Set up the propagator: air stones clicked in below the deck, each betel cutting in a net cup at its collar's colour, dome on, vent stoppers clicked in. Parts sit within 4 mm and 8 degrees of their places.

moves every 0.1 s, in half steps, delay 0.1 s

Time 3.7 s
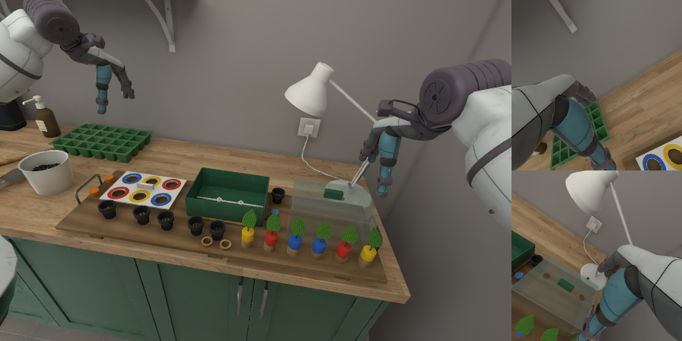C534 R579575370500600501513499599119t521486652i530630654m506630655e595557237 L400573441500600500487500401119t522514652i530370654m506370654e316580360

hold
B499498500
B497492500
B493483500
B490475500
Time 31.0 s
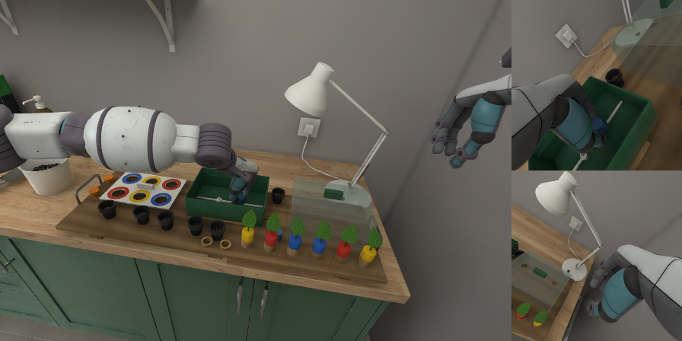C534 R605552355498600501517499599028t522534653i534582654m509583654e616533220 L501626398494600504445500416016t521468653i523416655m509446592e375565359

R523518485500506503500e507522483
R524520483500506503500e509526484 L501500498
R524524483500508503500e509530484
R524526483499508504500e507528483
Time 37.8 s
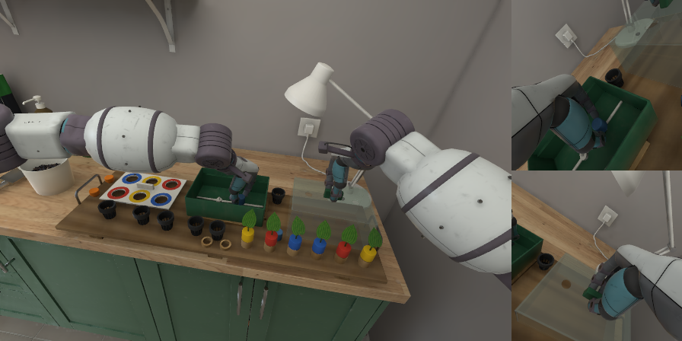C534 R565602383500600500518500598012t522538653i534571655m509572654e619579262 L502626398494600504445500416016t521468653i523416655m509446592e375565359

R504488515500502500500t503529490i497488495m499487494
R508484530i498487495
R510488539500504500500i498486494m499486494e491492530
R511496540500504500500
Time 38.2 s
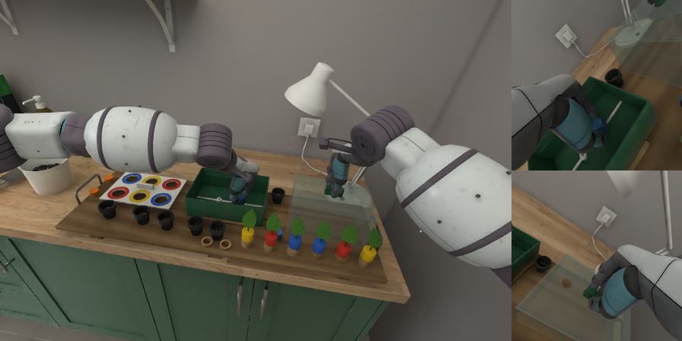C534 R566600387500600500519500598008t522542653i533571654m509570654e618578267 L502626397494600504445500416016t521468653i523416655m509446592e375565360

R509504536500504500500
R506508526
R504510512
R503508502t501517494i498492497m498492496
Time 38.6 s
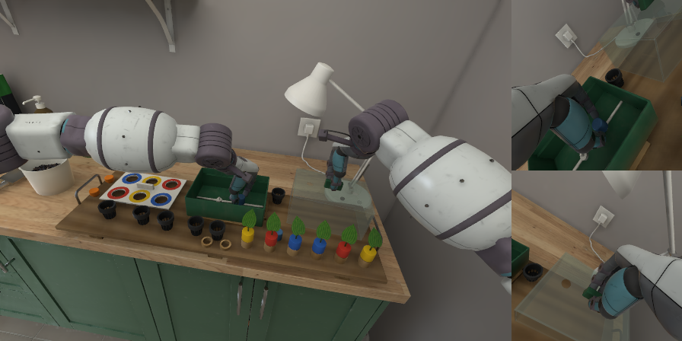C534 R568601394500600499521501598008t522541653i534570654m510570654e616578271 L502626398494600504445500416016t521468653i523416655m509446592e375566360

Rt500503499i500499499m500499499
Rt499500500i500501500m500501500
Rt500499500
Rm500501500
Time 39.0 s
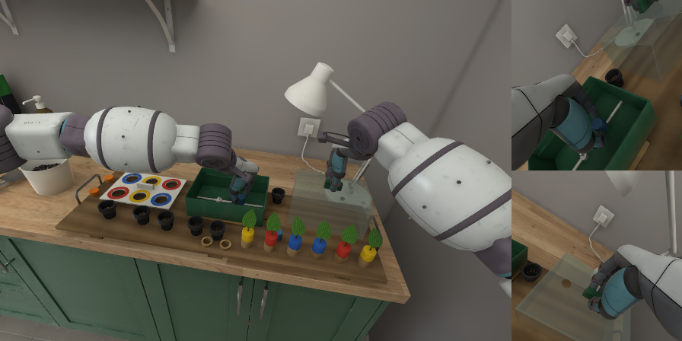C534 R568602394500600500521500598012t522539653i534572654m510572654e616579270 L502626398494600504445500416016t521468653i523416655m509446592e375566360

Rt500499500i500501500m500501500
Rt500497500i500504500m500504500
Rt500493500i500509500m500510500
Rt499495500m500508500
Rt499498500m499505500
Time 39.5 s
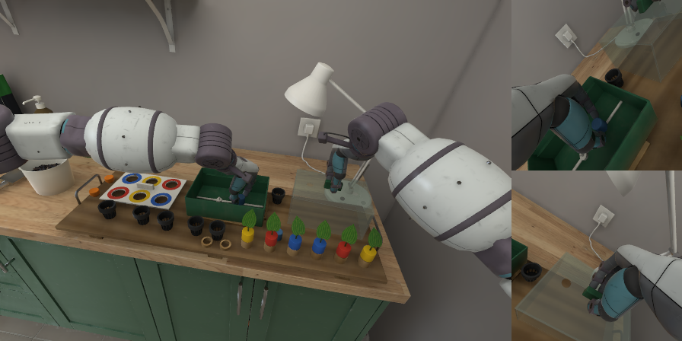C534 R568602394500600500521500598026t522534653i534580654m510580654e616579270 L502626397494600504445500416016t521468653i523416655m509446592e375566360

Rt500501500i500501500m499501500
Rt500502500
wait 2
R500472500 L500470500t500502500i500498500e500478497
R500444493500498500500 L502440497498502499500e501462496
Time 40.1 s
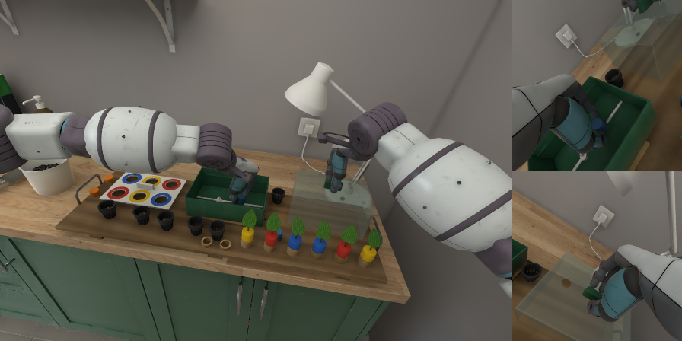C534 R568602394500600500521500598025t521535653i534581654m509581654e616578271 L501626397494600504445500416016t521468653i523416655m509446592e375565359

R506424467502486501500 L514422488497516498500
R513434436500470500500 L523436475492534497500
R522446413500458500500 L535446468491548496500
R525468402499454502500 L544464462489554495500
